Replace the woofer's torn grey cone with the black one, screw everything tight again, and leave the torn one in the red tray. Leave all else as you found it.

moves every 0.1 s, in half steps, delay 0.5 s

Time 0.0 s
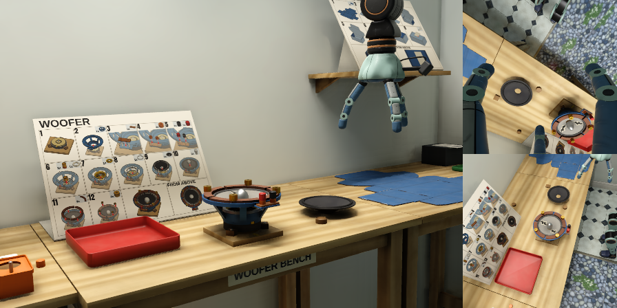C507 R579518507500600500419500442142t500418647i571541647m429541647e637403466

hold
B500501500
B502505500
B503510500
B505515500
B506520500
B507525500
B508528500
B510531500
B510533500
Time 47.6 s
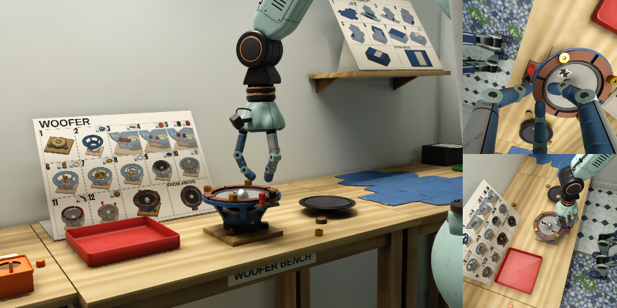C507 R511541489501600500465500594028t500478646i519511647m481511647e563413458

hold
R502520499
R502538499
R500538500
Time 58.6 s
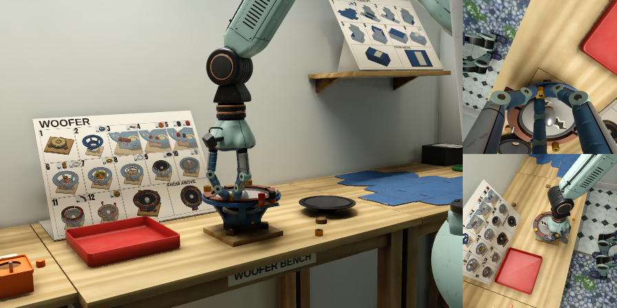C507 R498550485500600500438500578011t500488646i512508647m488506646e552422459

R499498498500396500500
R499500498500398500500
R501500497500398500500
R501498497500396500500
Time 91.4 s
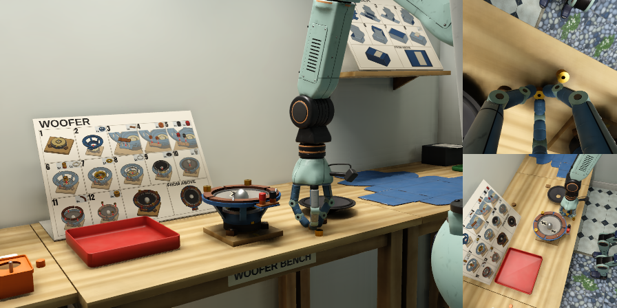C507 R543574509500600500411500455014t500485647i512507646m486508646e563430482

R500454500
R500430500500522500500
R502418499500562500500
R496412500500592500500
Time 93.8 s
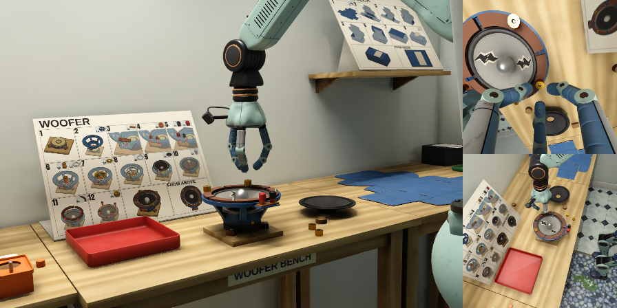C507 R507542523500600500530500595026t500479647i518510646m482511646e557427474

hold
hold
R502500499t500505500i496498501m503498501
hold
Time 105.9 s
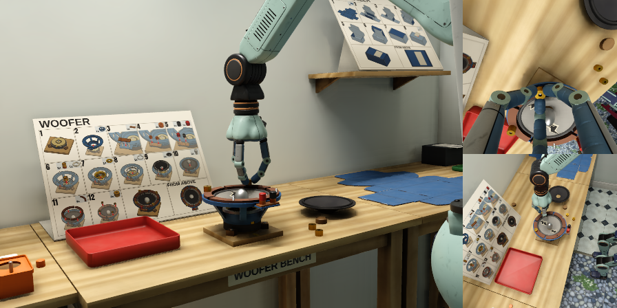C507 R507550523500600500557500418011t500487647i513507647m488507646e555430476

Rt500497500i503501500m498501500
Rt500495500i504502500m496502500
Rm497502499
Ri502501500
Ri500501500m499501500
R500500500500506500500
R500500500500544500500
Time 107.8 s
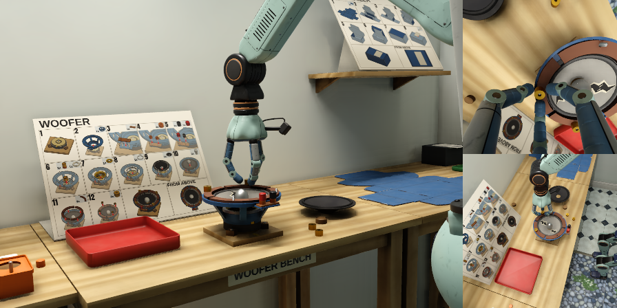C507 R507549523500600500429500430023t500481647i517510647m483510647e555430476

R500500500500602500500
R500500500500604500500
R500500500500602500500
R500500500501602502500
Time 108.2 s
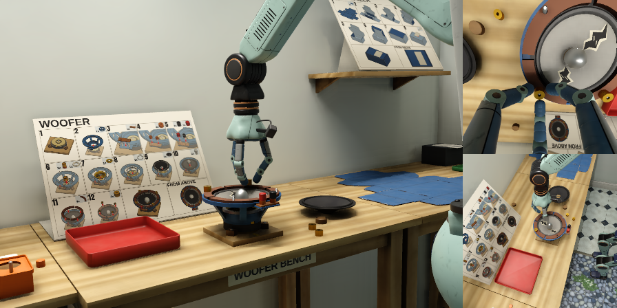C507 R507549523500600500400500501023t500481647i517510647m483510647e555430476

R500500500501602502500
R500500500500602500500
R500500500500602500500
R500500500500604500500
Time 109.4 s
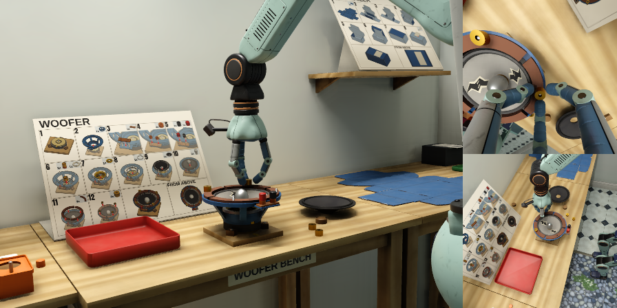C507 R507549523500600500572500569023t500481647i517510647m483510647e555430476

R500500500500596500500
R500500500500560500500
hold
hold
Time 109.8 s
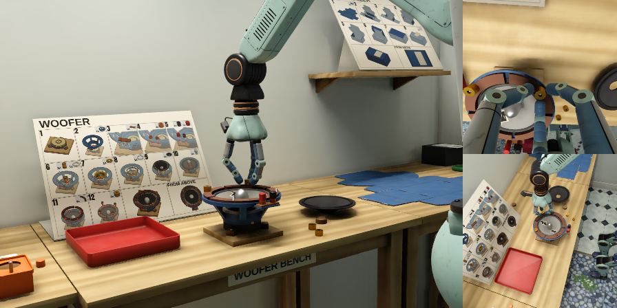C507 R507549523500600500600500499023t500481647i517510647m483510647e555430476

R500500500500500500500
hold
Rt500506500i495497500m504497500
hold
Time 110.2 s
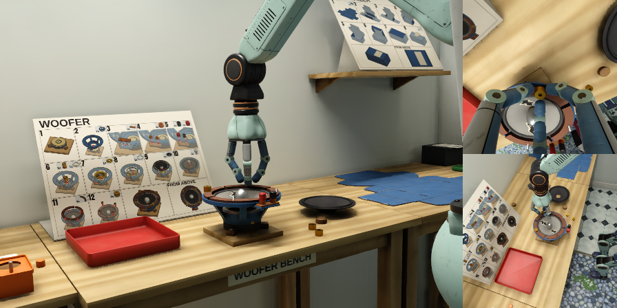C507 R507549523500600500584500446023t500481647i517510647m483510647e555430476

R503500501t500506500i495497500m504497500
Rt500501500i495497500m505497500
Rt500503499i498499499m501499500
Rt500506497i494497497m506497497
Rt500510495i490494494m509495494
Rt500511495i488493493m512494493
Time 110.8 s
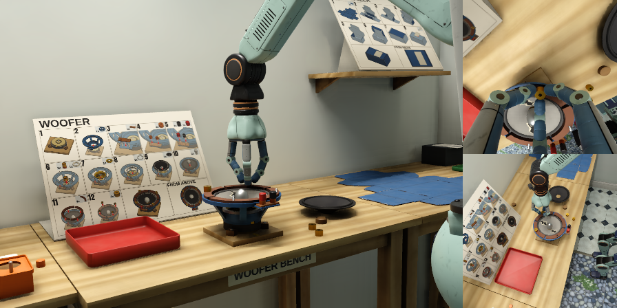C507 R507549523500600500584500446015t500485647i514508647m486508647e555430476

hold
Rm511494494
R500498500500492500500
R500498500500456500500
R500498500500418500500
R500500500500400500500
R500500500500396500500
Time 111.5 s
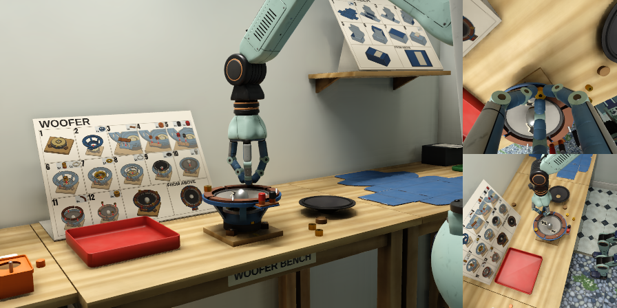C507 R507550523500600500584500446011t500487647i512507647m488507646e555430476

R500498500500396500500
R500498500500396500500
R500498500500396500500i490491494m512496494
R500500500500398500500
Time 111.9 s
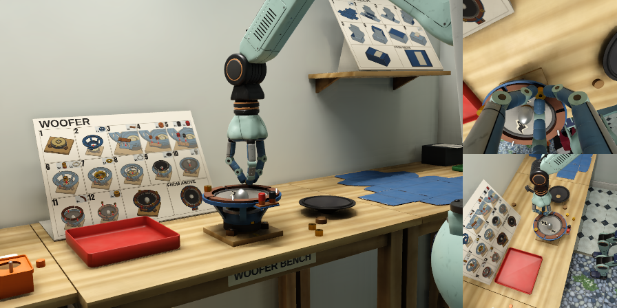C507 R507549523500600500597500475011t500487647i512508647m487506646e555430476

R500500500499398498500
R501498502499396498500
R500498500500396500500
R500498500500398500500
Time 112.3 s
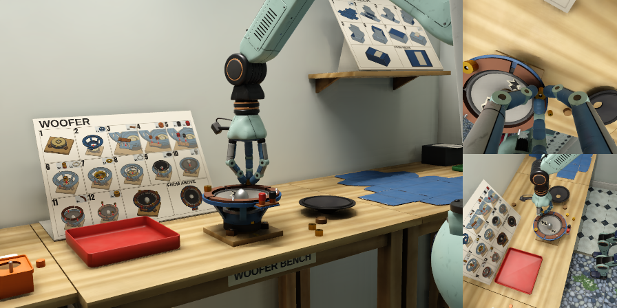C507 R507549523500600500586500551011t500487647i511508647m487506646e556430476

R500500500500396500500
R500500500500398500500
R500500500500396500500
R500498500500396500500
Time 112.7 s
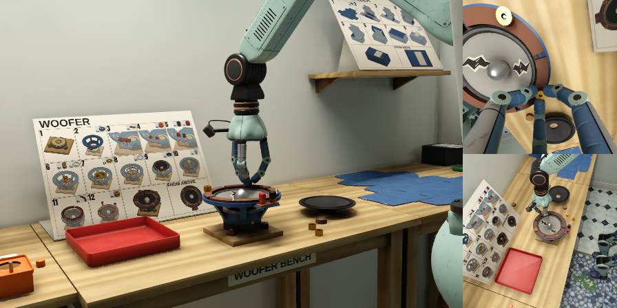C507 R507549523500600500524500597011t500487647i512507647m488506646e555430476

R500498500501396497500
R500500500501396497500
R500500500500396500500
R502500499500398500500
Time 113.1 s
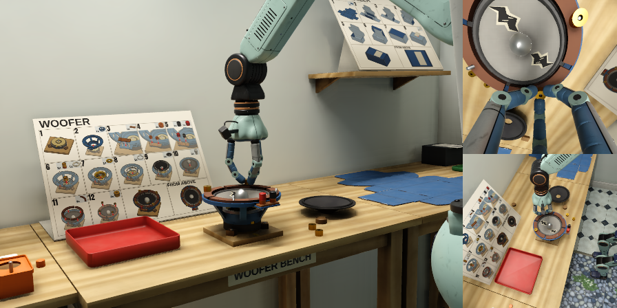C507 R507549523500600500449500586011t500487647i512507647m488507646e556430476

R502500499500398500500t500509496i489491493m512496494
R499500498500396500500
R500500500500396500500
R500498500502398499500
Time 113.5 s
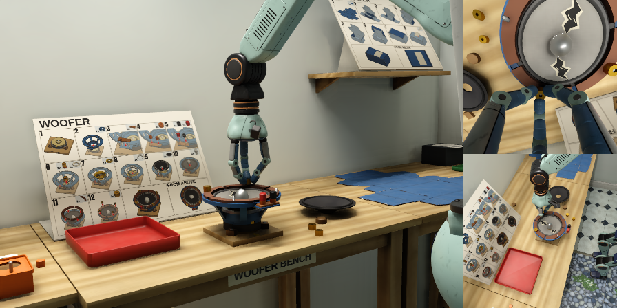C507 R507549523500600500403500524011t500487647i512507647m488507646e555430476

R500498500502398499500
R499498498499396498500
R500500500499398498500
R500500500500396500500
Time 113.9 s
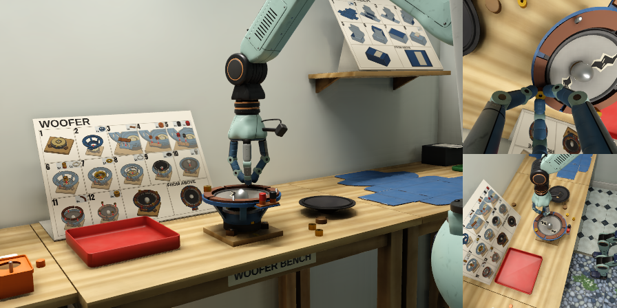C507 R507549523500600500414500448011t500487647i512507647m488507646e556430476

R500500500500396500500
R500500500500406500500
R500500500500442500500
hold
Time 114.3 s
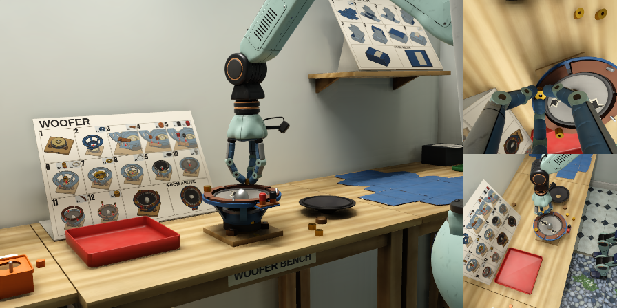C507 R507549523500600500476500403011t500487647i512507647m488507646e556430476

R502498499500496500500
hold
hold
Rt500507496i491494495m509496495
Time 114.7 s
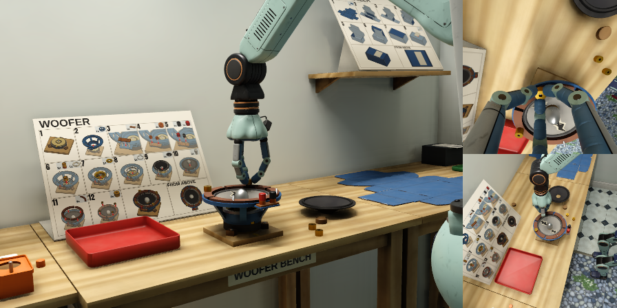C507 R507549523500600500550500413011t500487647i512507647m488507646e555430476

Rt500502499i497498499m503499499
Rt500499500i501501500m499501500
Rt500497500i503501500m497502500
Rt500495500i504502500m496503500
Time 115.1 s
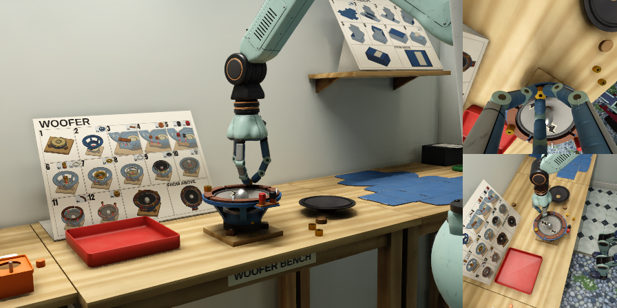C507 R507549523500600500558500419011t500487647i512507647m488507646e556430476

Rt500494499i505503499m495503499
Rt500496500i502502500m498501500
Rm499500500
R500500500500508500500
R500500500500544500500t500501500
R500500500500582500500
R500500500500600500500
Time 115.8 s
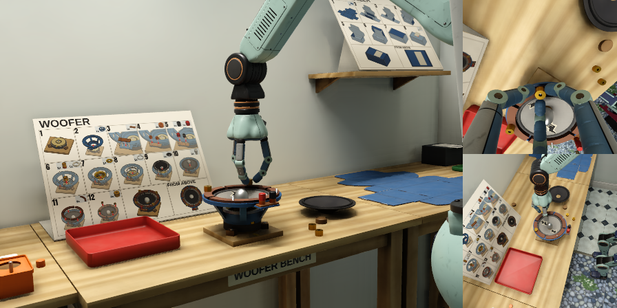C507 R507549523500600500558500418021t500482647i516509647m484510646e556430476

R500500500500604500500
R500500500501604502500
R498500501501604502500
R500500500500602500500
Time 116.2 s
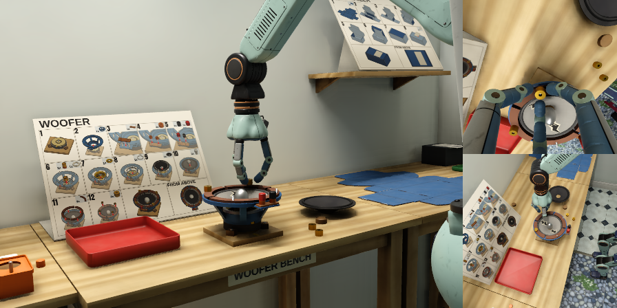C507 R507549523500600500545500411024t500480647i517510647m483510646e556430476

R500500500500604500500
R500500500500602500500
R500500500498602501500
R500500500498602501500
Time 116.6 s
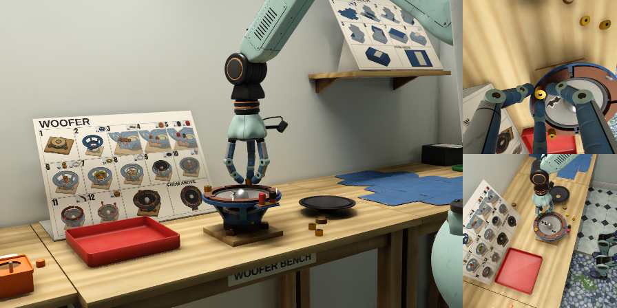C507 R507549523500600500470500405023t500481647i517510647m483510646e556430476

R500500500500604500500
R500500500500604500500
R500500500500604500500
R500500500500602500500
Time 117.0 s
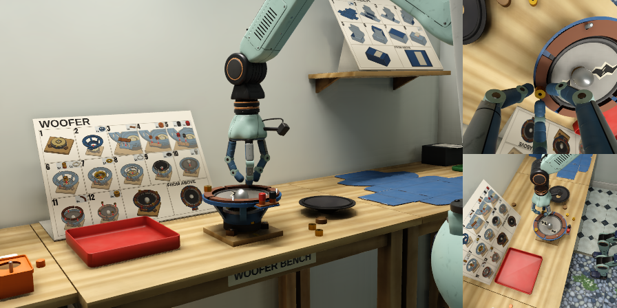C507 R507549523500600500411500453023t500481647i517510647m483510646e556430476

R500500500501602502500
R500500500501604502500
R500500500500604500500
R500500500500602500500
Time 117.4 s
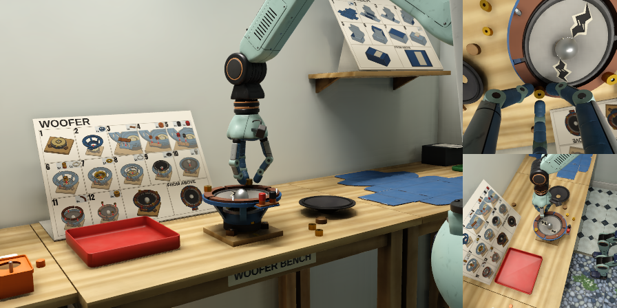C507 R507549523500600500405500530023t500481647i517510647m483510646e556430476

R500500500500604500500
R500500500501604502500
R500500500501604502500
R500500500498602501500
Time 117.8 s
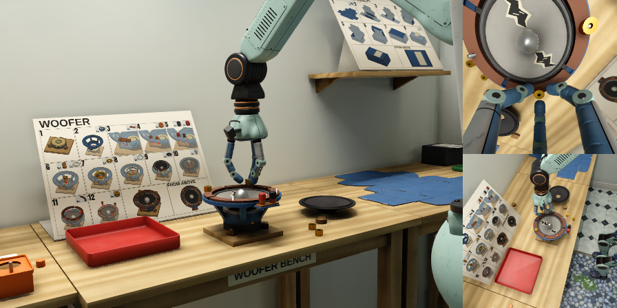C507 R507549523500600500454500589023t500481647i517510647m483510646e556430476

R500500500498604501500
R500500500500604500500
R500500500500604500500
R500500500500604500500
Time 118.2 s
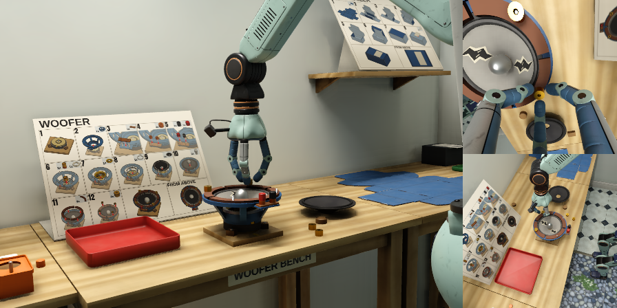C507 R507549523500600500530500595023t500481647i517510647m483510646e556430476

R500500500500604500500
R500500500500602500500
R500500500502594499500
R500500500502560499500
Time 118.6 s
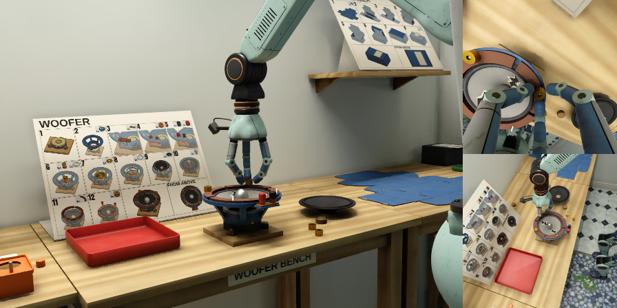C507 R507549523500600500589500546023t500481647i517510647m483510646e556430476

hold
hold
hold
Rt500506499i495497499m504498500
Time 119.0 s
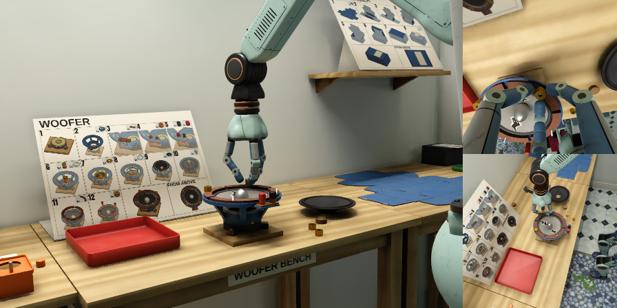C507 R507549523500600499595500470023t500481647i517510647m483510646e556430476

R502500499
Rt500505500i495497500m504498500
Rt500504500i496497500m504497500
Rt500499500i501500500m504497500
Rt500503498i496498497m504498498
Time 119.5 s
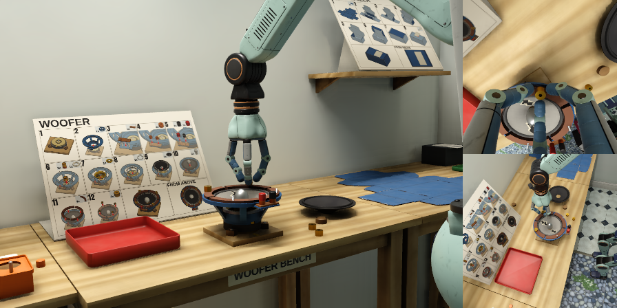C507 R507549523500600500584500446023t500481647i517510647m483510646e556430476

Rt500506497i492495495m508496495
R500502500500494500500t500507497m507496495
R500500500500456500500
R500500500500418500500
R500500500500402500500
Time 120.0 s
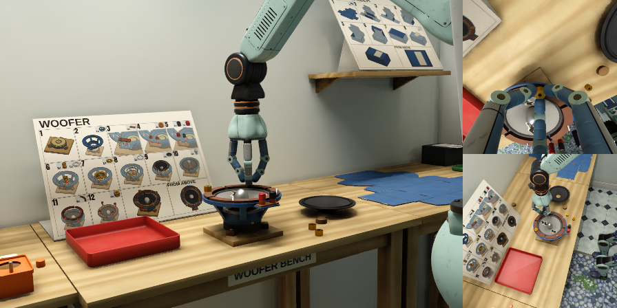C507 R507549523500600500584500446014t500485647i513507647m487508648e556430476

R500500500500396500500t500507497i492494496m508496496
R500500500500396500500t500508496i491493495m509495495
R500500500500396500500i490493495m510495495
R500500500499398498500
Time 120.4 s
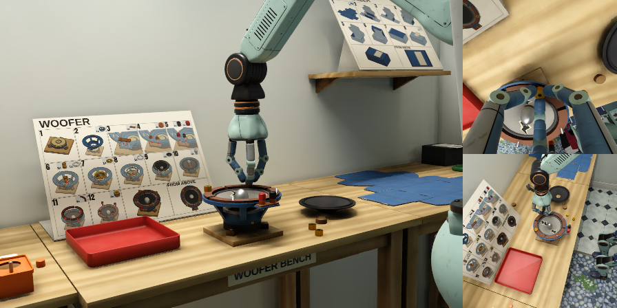C507 R507549523500600500594500466012t500486646i512507646m487507646e556430476

R500500500499398498500i491493495
R500500500500396500500
R502500499500396500500
R502500499500396500500
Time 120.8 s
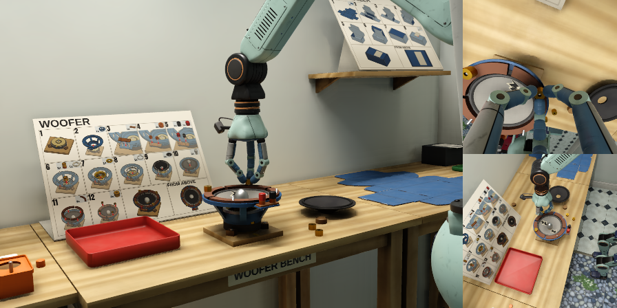C507 R507549523500600500590500543012t500487646i512507646m487507646e556430476

R500500500500398500500
R500500500499396498500
R500500500499398498500
R500500500500398500500
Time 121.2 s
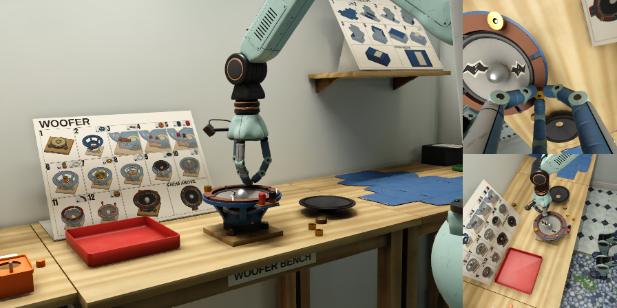C507 R507549523500600500534500594011t500487646i511507646m487507646e556430476

R501500502500396500500
R499500503500398500500
R498500501500398500500
R500500500502398499500
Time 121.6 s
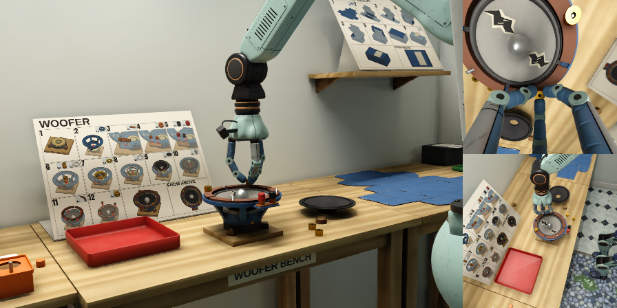C507 R507549523500600500457500590011t500487646i511507646m487507646e556430476

R500500500502396499500
R500500500500396500500
R500500500499396498500t500508496i492492494
R500500500499396498500
